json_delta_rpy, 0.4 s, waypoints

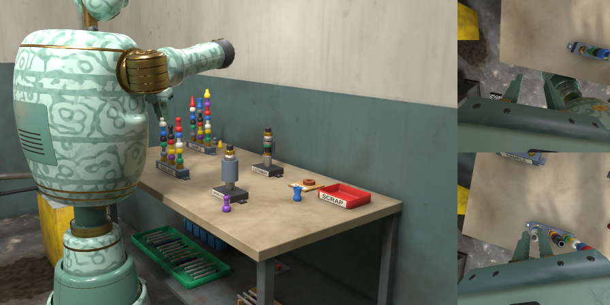R 384 81 1048, 32 8 -94, 25 -97 0, 18. L 349 277 1085, 0 1 -100, -26 -97 0, 44. Base. Camera -742 -1181 1347, 74 62 -25, 64 -77 -1

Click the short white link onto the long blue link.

{"right": {"position": {"x": 0.5, "y": -0.1, "z": -3.3}, "rotation": {"roll": 0.0, "pitch": 0.4, "yaw": 0.0}, "grip": 0.40}, "left": {"position": {"x": 0.5, "y": 0.0, "z": 0.3}, "rotation": {"roll": 0.3, "pitch": 0.6, "yaw": 0.0}}}
